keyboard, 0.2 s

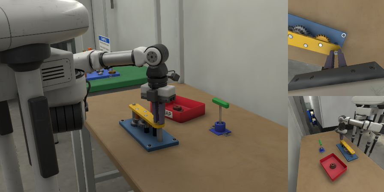R 30 422 1076, 0 100 0, 81 0 -58, 12. Base. Camera 1340, -2 30 95, 100 5 0

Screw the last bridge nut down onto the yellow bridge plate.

> e23 x3
